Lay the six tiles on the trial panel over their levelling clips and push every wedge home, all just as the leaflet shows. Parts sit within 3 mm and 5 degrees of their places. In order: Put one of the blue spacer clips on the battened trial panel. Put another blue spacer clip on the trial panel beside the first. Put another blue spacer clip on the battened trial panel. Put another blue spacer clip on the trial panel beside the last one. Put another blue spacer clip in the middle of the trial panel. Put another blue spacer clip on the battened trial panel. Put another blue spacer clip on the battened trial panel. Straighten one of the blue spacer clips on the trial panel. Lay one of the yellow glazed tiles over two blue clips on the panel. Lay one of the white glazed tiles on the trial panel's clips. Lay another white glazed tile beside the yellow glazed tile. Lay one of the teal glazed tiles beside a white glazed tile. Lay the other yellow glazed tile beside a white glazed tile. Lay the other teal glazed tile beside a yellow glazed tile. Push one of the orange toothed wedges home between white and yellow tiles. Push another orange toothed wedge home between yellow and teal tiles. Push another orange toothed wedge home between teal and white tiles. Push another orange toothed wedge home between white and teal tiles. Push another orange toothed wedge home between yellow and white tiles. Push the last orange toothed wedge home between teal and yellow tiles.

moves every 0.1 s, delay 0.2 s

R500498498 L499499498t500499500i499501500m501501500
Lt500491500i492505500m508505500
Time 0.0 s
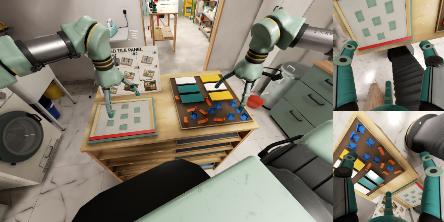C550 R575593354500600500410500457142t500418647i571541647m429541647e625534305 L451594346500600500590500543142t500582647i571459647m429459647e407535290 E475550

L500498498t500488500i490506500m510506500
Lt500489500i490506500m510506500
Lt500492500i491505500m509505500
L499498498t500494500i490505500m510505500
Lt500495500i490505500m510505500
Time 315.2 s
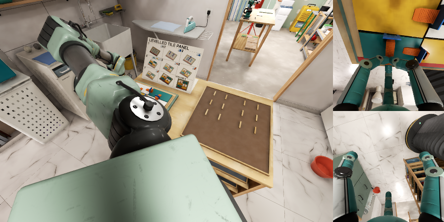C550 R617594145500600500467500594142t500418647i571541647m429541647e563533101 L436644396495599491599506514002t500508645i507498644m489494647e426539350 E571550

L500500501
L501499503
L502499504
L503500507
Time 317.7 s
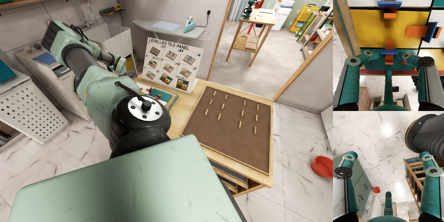C550 R617594145500600500467500594142t500418647i571541647m429541647e563533101 L439646403500600500600500505051t500533646i529484647m471483647e426541351 E571550

L509504515
L509504515
L506502512
L504500507
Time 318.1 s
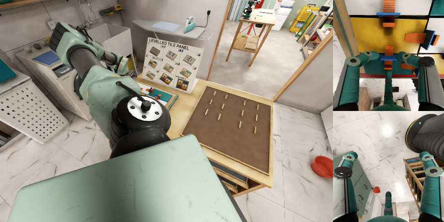C550 R617594146500600500467500594142t500418647i571541647m429541647e563533101 L441647406500600500600500505051t500533646i529483647m471483647e429543354 E571550

L501499503
L501499501
hold
L500498500
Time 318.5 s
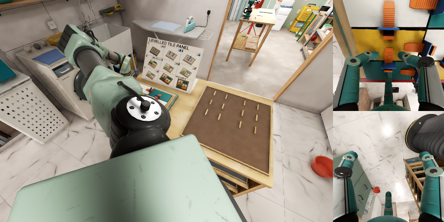C550 R617594145500600500467500594142t500418647i571541647m429541647e563533101 L443648409500600500600500505051t500533646i529483647m471483647e432545356 E571550

hold
hold
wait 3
L498495498
L498491498t500505500i504498500m497498500
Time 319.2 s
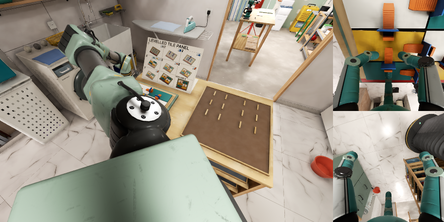C550 R617594145500600500467500594142t500418647i571541647m429541647e563533101 L444648410500600500600500505051t500533646i529483647m471483647e432545356 E571550

L499488498t500513500i511493500m489494500e495496496
L502487499t500520500i518490500m482490500
L507480501t500520500i518489500m482490500
L514472504
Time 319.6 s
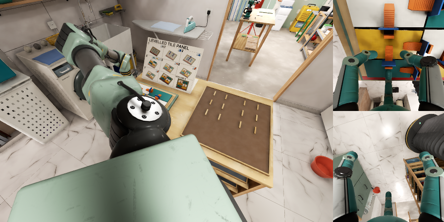C550 R617594145500600500467500594142t500418647i571541647m429541647e563533101 L443645410500600500600500505065t500541647i535480647m465480647e431544355 E571550

L523462507
L532455510
L538450512i501500500m499499500
L542450513e513487507
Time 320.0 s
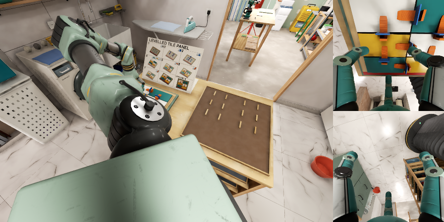C550 R617594145500600500467500594142t500418647i571541647m429541647e563533101 L448637411500600500600500505098t500557647i549471647m451472647e431539355 E571550

L539456512
L532463510
L521474507
L513482504
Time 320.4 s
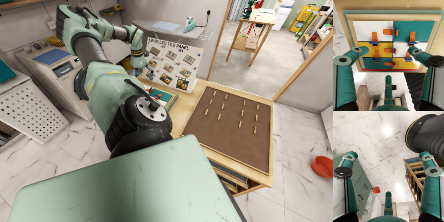C550 R617594145500600500467500594142t500418647i571541647m429541647e563533101 L463619416500600500600500505100t500558647i550471647m450471647e435534357 E571550

L506491502
hold
hold
hold
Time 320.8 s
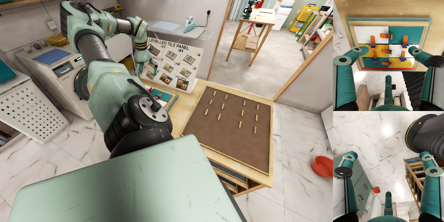C550 R617594145500600500467500594142t500418647i571541647m429541647e563534101 L469612418500600500600500505100t500558647i550471647m450471647e438532358 E571550

hold
hold
hold
hold
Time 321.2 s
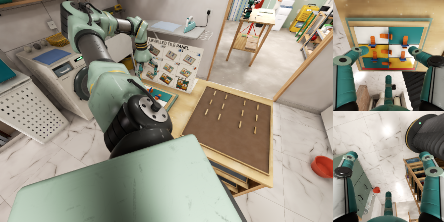C550 R617594145500600500467500594142t500418647i571541647m429541647e563534101 L469612418500600500600500505100t500558647i550471647m450471647e438532359 E571550

hold
hold
hold
hold
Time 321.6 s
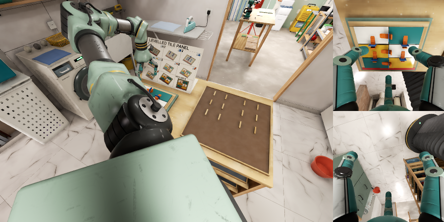C550 R617594145500600500467500594142t500418647i571541647m429541647e563534101 L469612418500600500600500505100t500558647i550471647m450471647e438532359 E571550

done
